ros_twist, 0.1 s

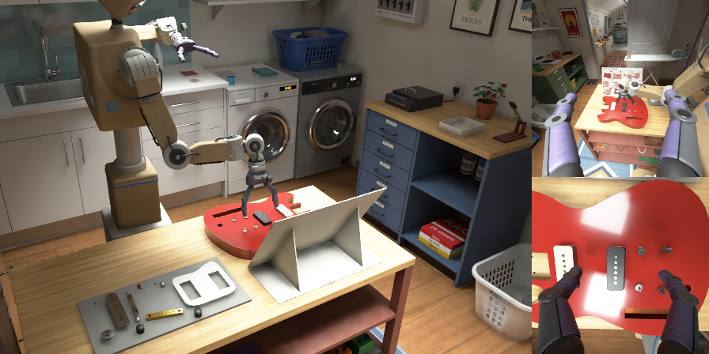R 359 -485 95, 2 -22 -97, -100 -8 0, 115, tips 0 -65 146, 0 66 147. L 292 -60 546, 21 -95 -21, -98 -21 0, 126, tips 0 75 146, 0 -74 147. Base. Camera -299 -1812 979, 40 79 -46, 90 -44 3

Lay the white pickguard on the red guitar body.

right_twist: {linear: {x: -0.189, y: -0.155, z: 0.053}, angular: {x: -0.10, y: -0.05, z: -0.14}}
right_gripper: {position: 0.126}
right_thumb: {thumb_x: 0.000, thumb_y: 0.000, thumb_z: 0.000}
right_index: {index_x: 0.000, index_y: 0.000, index_z: 0.000}
left_twist: {linear: {x: 0.000, y: 0.000, z: 0.000}, angular: {x: 0.00, y: 0.00, z: 0.00}}
left_gripper: {position: 0.126}
left_thumb: {thumb_x: 0.000, thumb_y: 0.000, thumb_z: 0.000}
left_index: {index_x: 0.000, index_y: 0.000, index_z: 0.000}
cmd_vel: {linear: {x: 0.000, y: 0.000}, angular: {z: 0.00}}
